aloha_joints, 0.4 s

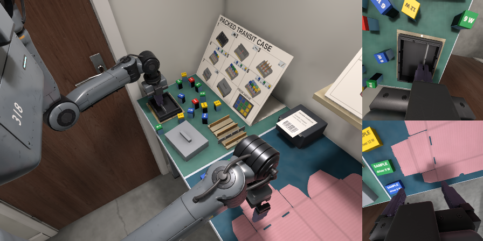R joints -2 -1 -10 103 -5 -102 15, 414 -168 134, 0 0 -100, 0 -100 0, 94. L joints -9 -4 30 98 -27 -89 -87, 335 386 51, 0 0 -100, -99 -11 0, 2. Torso joints 595. Base. Camera 239 -351 739, 15 64 -75, 92 -37 -13
[-0.153, -0.075, 0.531, 1.718, -0.471, -1.546, -1.523, 0.02, -0.029, -0.012, -0.177, 1.805, -0.081, -1.779, 0.256, 1.00, 0.595, 0.000, 0.000, 0.000]

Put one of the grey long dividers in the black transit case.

[-0.158, -0.058, 0.514, 1.685, -0.463, -1.513, -1.512, 0.00, -0.029, -0.012, -0.177, 1.805, -0.081, -1.779, 0.256, 1.00, 0.595, 0.000, 0.000, 0.000]
